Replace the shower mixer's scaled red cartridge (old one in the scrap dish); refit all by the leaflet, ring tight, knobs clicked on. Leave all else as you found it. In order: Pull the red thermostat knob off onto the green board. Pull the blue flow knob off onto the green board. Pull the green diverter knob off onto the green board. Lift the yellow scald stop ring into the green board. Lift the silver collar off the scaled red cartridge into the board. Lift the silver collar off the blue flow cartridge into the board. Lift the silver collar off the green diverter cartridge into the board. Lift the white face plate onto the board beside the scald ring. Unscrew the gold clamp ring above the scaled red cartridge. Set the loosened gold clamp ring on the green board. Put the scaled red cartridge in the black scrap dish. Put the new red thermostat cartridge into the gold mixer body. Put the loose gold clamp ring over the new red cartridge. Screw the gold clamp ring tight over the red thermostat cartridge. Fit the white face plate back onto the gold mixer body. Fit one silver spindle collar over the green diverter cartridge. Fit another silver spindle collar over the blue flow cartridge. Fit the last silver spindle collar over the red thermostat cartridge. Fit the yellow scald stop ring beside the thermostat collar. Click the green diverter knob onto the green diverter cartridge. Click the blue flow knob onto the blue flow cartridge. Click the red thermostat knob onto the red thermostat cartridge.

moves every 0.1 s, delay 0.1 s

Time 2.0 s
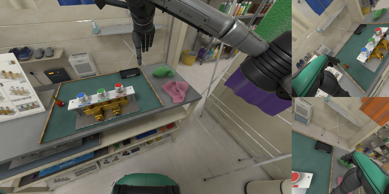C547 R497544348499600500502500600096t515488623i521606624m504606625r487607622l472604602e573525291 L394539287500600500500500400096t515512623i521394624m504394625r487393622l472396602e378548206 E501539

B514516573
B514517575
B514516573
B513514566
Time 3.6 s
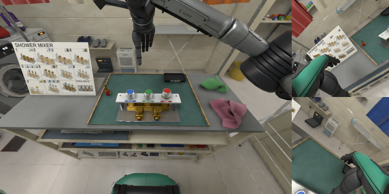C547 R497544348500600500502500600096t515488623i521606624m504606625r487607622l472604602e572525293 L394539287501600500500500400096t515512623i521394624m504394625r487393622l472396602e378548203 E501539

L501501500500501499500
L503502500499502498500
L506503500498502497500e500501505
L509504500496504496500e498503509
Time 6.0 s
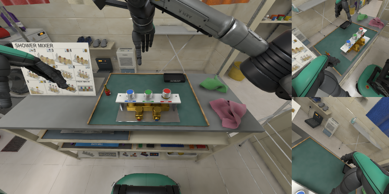C547 R497544348500600500502500600096t515488623i521606624m504606625r487607622l472604602e572525293 L432545293522589461457473414096t515512623i521394624m504394625r487393622l472396602e378552237 E501539

L520494515504496505500e504493522
L520493514505496505500e504490520
L520493512505496505500e504488519
L518492511505496505500e503486516
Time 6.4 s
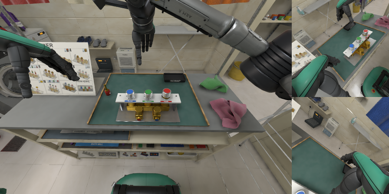C547 R497544348500600500502500600096t515488623i521606624m504606625r487607622l472604602e572525293 L440542299518593467463475411096t515512623i521394624m504394625r487393622l472396602e379549246 E501539

L517492511505495505500e503485515
L515492511506495505500e503483512
L514493510506495505500e503483511
L512493508506495505500e502482508
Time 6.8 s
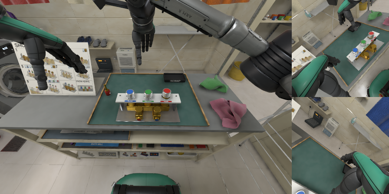C547 R497545348500600500502500600096t515488623i521606624m504606625r487607622l472604602e572525293 L446539304512596474470479407096t515512623i521394624m504394625r487393622l472396602e381543253 E501539

L511493508506495505500e502483508
L509492507506496505500e503482507
L508493507506496505500e503483506
L506493506506495505500e502485504
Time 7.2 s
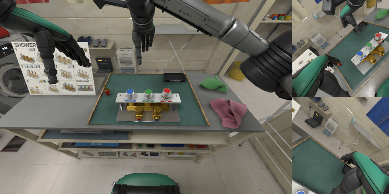C547 R497544348500600500502500600096t515488623i521606624m504606625r487607622l472604602e572525293 L450536308506598483478484404096t515512623i521394624m504394625r487393622l472396602e382536256 E501539

L505494506506495504500e502486503
L504493506506495503500e502486502
L504493505506495502500e502489502
L503492505506495501500e501489500
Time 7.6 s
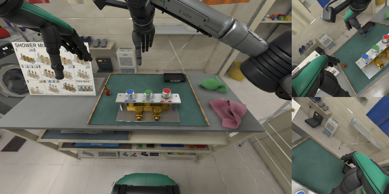C547 R497545348500600500502500600096t515488623i521606624m504606625r487607622l472604602e572525293 L452534311501600491485491401096t515512623i521394624m504394625r487393622l472396602e383530258 E501539

L503492504506495501500e501490500
L502493503505496501500e501494501
L502495502504497501500e501495501
L501497502
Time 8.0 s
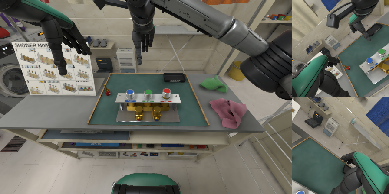C547 R497544348500600500502500600096t515488623i521606624m504606625r487607622l472604602e572525293 L453532312500600498491498400096t515512623i521394624m504394625r487393622l472396602e383526258 E501539

hold
hold
hold
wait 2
Li501500500r500511501l500502501
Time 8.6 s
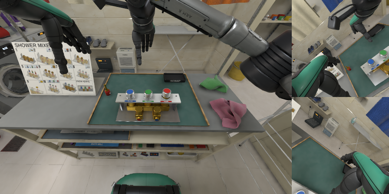C547 R497544348500600500502500600096t515488623i521606624m504606625r487607622l472604602e572525293 L453531313500600500493499400096t515512623i521394624m504394625r487393622l472396602e384525259 E501539

Li502500500m501500500r500542494l502524507
Lm502500500r502564467l506554496
Li502500500m502500500r503552448l507562468
Lr502523454l504539454
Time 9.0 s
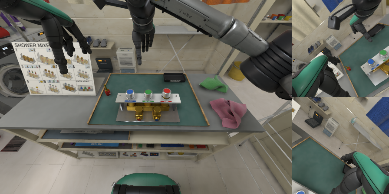C547 R497544348500600500502500600096t515488623i521606624m504606625r487607622l472604602e572525293 L453531313500600499493499400096t515512623i523394624m505394625r488449604l476436606e384525258 E501539

Lr501503475l502512463
Ll500499483
hold
Lr500500499
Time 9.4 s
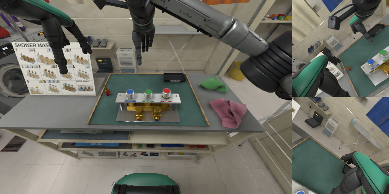C547 R497544348500600500502500600096t515488623i521606624m504606625r487607622l472604602e572525293 L453531313500600500493499400096t515512623i524395624m506394625r490460567l478461562e384525258 E501539

Ri501500500r500489501l500498501 Lr500500499l501500499
Ri502500500m501500500r500458494l502476507
Rm502500500r502436467l506446496
Ri502500500m502500500r503448447l507438468
Rr502475456l504462454
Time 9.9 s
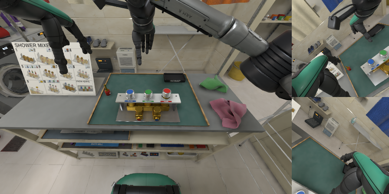C547 R497544348500600500502500600096t515488623i523605624m505606625r488564614l474578609e572525293 L453531313500600499493499400096t515512623i524395624m506394625r490460566l479461560e384525258 E501539

Rl502488463
Rl500501483
Ri500498501r500501495l501500494
R505503496500499500500t500506501i500491501m500494500
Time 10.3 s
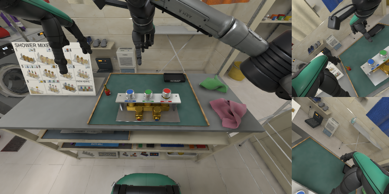C547 R497544348500600500502500600096t515488623i524605624m506606625r490539571l478539563e572525293 L453531313500600499493499400096t515512623i524395624m506394625r490460566l479461560e384525258 E501539

R512509491500496500500t500511501i500486501m500488500
R522516484500493500500t500511501i500488500m500488500
R530522478500491500500t500513500i500490499m500488500
R536527473500489500500t500513500i500489500m500488500
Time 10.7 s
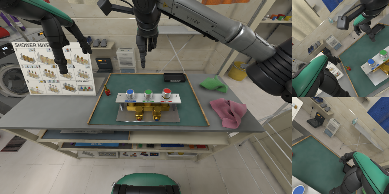C547 R500547346500600500498500600085t515496624i524594626m506598625r490540567l479539560e578527291 L453531313500600499493499400096t515512623i524395624m506394625r490460566l479461560e384525258 E501539

R538530471499488500500t500512500i500495500m500488500
R537531472499488500500t500506500i500495500m500495500
R534531474499489500500t500501500i500499500
R527528479499490500500t500508500i500494500m500497500r500500498l500500499
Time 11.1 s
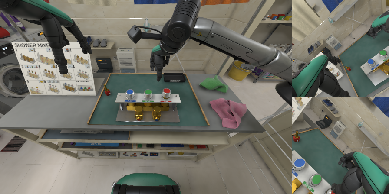C547 R516559334500600501481499598057t515511624i524583625m506583625r490540566l479539559e598536282 L453531313500600499493499400096t515512623i524395624m506394625r490460566l479461560e384525258 E501539

R519524485499492500500t500501500i500499500m500498500r500500499l500500501
R511516491t500507500i500496500m500495500l500500499
R505507496500498500500t500498500i500502500m501500500r500500501l500500501
R501501499t500498500
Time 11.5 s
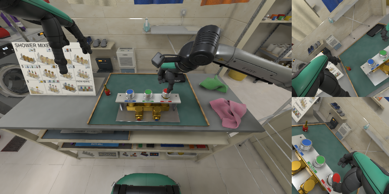C547 R524569327500600500471500596051t515514624i524580625m506581625r490540565l479539559e609540273 L453531313500600499493499400096t515512623i524395624m506394625r490460566l479461560e384525259 E501539

Rm500502500
hold
R501501500
R505508500499501499500
R508515499499502499500t500504500i500497500m500496500
